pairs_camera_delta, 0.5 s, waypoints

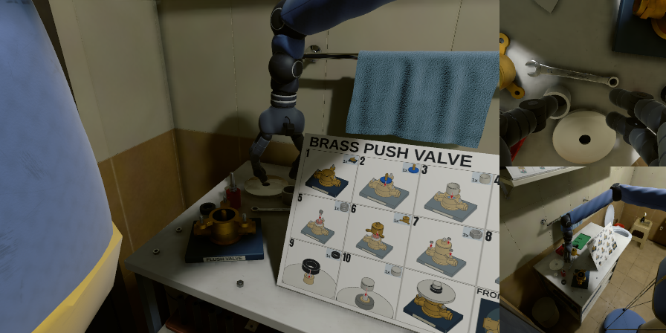R 74 14 838, -3 90 43, -100 1 -8, 57, tips 0 -40 177, 15 39 178, -15 39 178. Camera 1276, -4 -91 -42

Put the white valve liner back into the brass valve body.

position x=+40 y=+21 z=+50 rotation rx=-1.4 ry=-2.1 rz=-5.1 grip=+1 index index_x=+0 index_y=+0 index_z=+0 middle middle_x=+0 middle_y=+0 middle_z=+0
